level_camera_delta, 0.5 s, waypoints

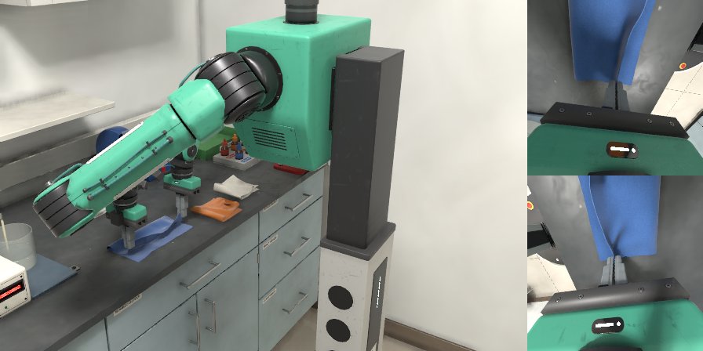R -248 788 1544, -4 100 -8, -85 1 53, 2. L -369 788 1353, 0 100 0, 85 0 -53, 2. Base. Camera 832, 0 39 92, 100 -1 0

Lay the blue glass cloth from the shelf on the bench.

R513519492500500500498 L514518491500500500499 B500500500
